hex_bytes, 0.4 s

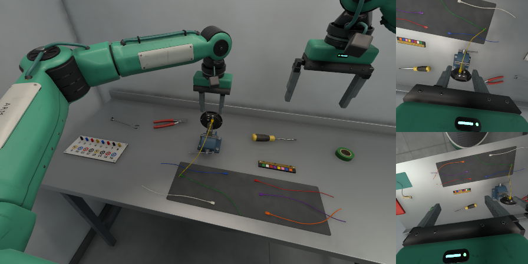R 274 234 378, 0 100 0, -97 0 23, 110. L 45 363 521, 1 100 0, -97 1 22, 50. Camera 1423, 0 67 74, 100 0 0

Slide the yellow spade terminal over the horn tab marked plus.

80080080080080080000081D7FD7D48008008008AD
